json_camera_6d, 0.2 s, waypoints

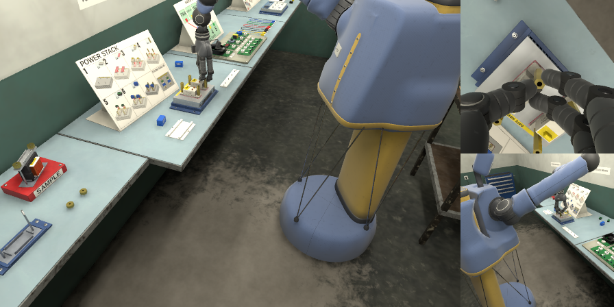R -121 -349 1457, -2 77 63, 39 59 -71, 0, tips 0 -12 175, 15 14 178, -15 0 174. Base. Camera 1579, 3 -77 -63
{"arm": {"position": [-0.121, -0.349, 1.457], "rotation": [0.920, -0.234, 0.313, 0.390, 0.588, -0.709], "gripper": 0.000, "thumb": [0.000, -0.012, 0.175], "index": [0.015, 0.014, 0.178], "middle": [-0.015, 0.000, 0.174]}, "base": [0.000, 0.000, 0.000]}

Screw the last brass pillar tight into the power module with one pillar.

{"arm": {"position": [-0.121, -0.352, 1.459], "rotation": [0.999, 0.036, -0.017, -0.036, 0.630, -0.775], "gripper": 0.000, "thumb": [0.000, 0.004, 0.168], "index": [0.015, -0.005, 0.170], "middle": [-0.015, -0.003, 0.172]}, "base": [0.000, 0.000, 0.000]}
